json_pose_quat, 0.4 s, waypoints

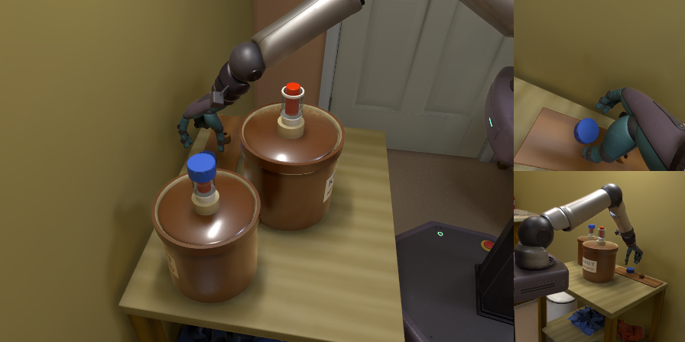R 744 210 75, -5 8 -100, 100 2 -5, 69, tips 15 5 125, 24 89 126, 7 89 125, -10 40 66, -22 39 59. Base. Camera 370 867 670, 25 -69 -68, -94 -34 0
{"arm": {"position": [0.744, 0.210, 0.075], "rotation": [0.047, -0.698, -0.714, -0.009], "gripper": 0.069, "thumb": [0.015, 0.005, 0.125], "index": [0.024, 0.089, 0.126], "middle": [0.007, 0.089, 0.125], "ring": [-0.010, 0.040, 0.066], "little": [-0.022, 0.039, 0.059]}, "base": [0.000, 0.000, 0.000]}

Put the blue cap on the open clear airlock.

{"arm": {"position": [0.745, 0.208, 0.058], "rotation": [0.048, -0.691, -0.721, -0.010], "ring": [-0.010, 0.041, 0.066], "little": [-0.021, 0.039, 0.059]}}
